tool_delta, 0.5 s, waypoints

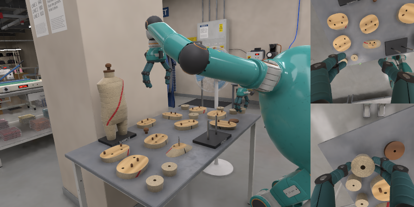R 553 413 1338, 0 100 0, -85 0 -52, 45, tips 0 -31 145, 12 30 146, -12 32 146. L 3 131 893, 0 100 0, 85 0 52, 77, tips 0 47 146, 12 -46 147, -12 -46 147. Base. Camera 1195, -2 24 97, 100 7 0

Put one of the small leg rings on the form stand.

R554678430500500500485t500517496i500488497m500487498 L500500500500500500501t500501500i500499500m500499500
